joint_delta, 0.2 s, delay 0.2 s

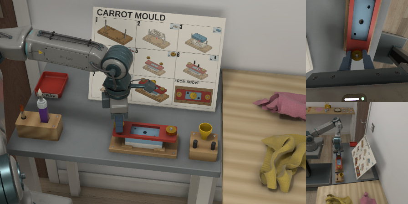R joints -32 73 -97 123 72 87 161, 414 -190 77, 0 1 -100, -95 -30 0, 27. Torso joints 445. Base. Camera -459 -434 982, 73 12 -67, 19 -98 3

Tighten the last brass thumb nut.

R499502497502500503523473 B500500500
